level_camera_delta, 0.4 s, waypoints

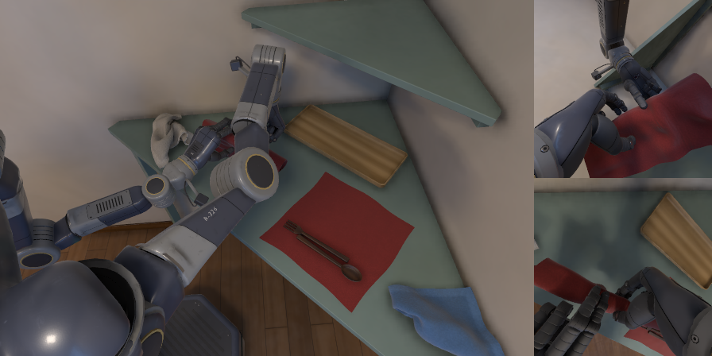R -71 654 587, -47 71 -53, 47 70 53, 17, tips 13 22 125, 25 53 126, 7 55 126, -10 43 56, -22 42 51. L -122 649 606, 57 50 65, -33 87 -37, 50, tips 15 -14 124, 23 -79 126, 6 -80 125, -10 -41 66, -21 -39 60. Base. Camera 776, -4 81 59, 100 5 0

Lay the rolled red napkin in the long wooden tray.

R500500500500500500485t503521495i497490496m499491496r500500500l500500500 L500500500500500500484t500492500i500510500m500509500l500501500 B500500500
